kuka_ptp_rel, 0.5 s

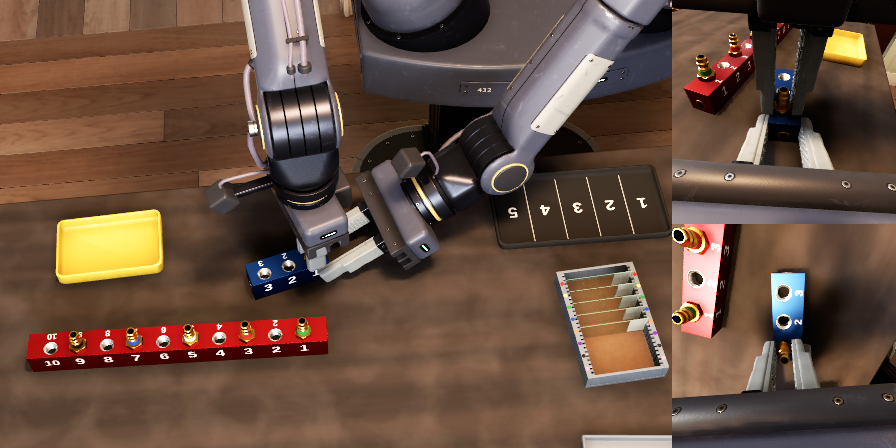R joints 15 25 4 103 -28 51 76, 440 -319 45, 0 0 -100, -94 -33 0, 16. L joints -37 70 3 93 137 31 6, 432 -305 19, 24 -88 -41, -96 -27 0, 30. Torso joints 463. Camera 1127 -317 1074, -57 2 -82, 9 100 -3

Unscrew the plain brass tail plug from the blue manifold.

R: PTP_REL {A1 9.71, A2 0.72, A3 12.57, A4 0.08, A5 -6.45, A6 2.39, A7 -55.14}
R: GRIP(0.0)
L: PTP_REL {A1 -0.02, A2 -0.07, A3 0.02, A4 0.03, A5 0.00, A6 -0.04, A7 0.02}
L: GRIP(0.2)
